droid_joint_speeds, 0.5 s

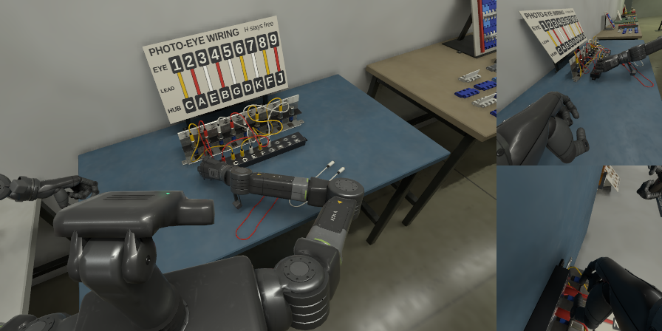R joints 70 44 -81 109 10 -35 -7, 599 -94 59, 90 -12 -41, 14 99 3, 10, tips 15 29 106, 18 63 107, 6 44 64, -10 43 57, -23 42 52. L joints 62 71 -39 103 112 -75 3, 433 274 162, -27 -39 -88, -82 57 0, 9, tips 17 -30 106, 18 -65 108, 7 -43 74, -10 -40 66, -21 -39 60. Torso joints 244. Base. Camera -99 -124 785, 67 -10 -74, -21 -98 -6

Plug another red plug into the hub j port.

[0.23, 0.27, 0.20, 0.53, 0.89, -0.53, 0.26, 0.90, 0.003, 0.002, 0.000, 0.000, 0.000, 0.000, 0.000, 0.000, 0.013, 0.000, -0.004, 0.009, 0.001, -0.003, 0.010, 0.00, 0.00, 0.00, 0.00, 0.00, 0.00, 0.00, 0.90, 0.000, 0.000, 0.000, 0.000, 0.000, 0.000, 0.000, 0.000, 0.000, 0.000, 0.000, 0.000, 0.000, 0.000, 0.000, 0.000, 0.000, 0.000, 0.000]
